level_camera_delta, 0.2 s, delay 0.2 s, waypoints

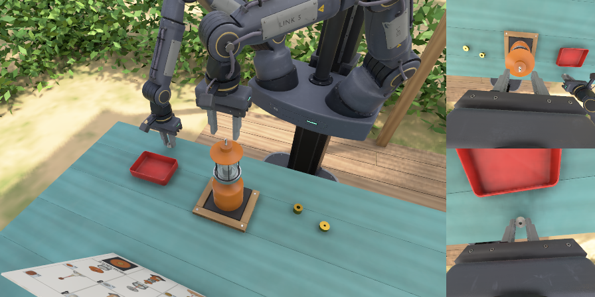R -226 674 689, -1 100 0, -91 -1 41, 21. L -11 411 455, 0 100 0, -92 0 40, 46. Base. Camera 710, -3 72 70, 100 4 0

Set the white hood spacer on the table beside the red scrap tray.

R501506499500501500496 L501510500500500500500 B500499500
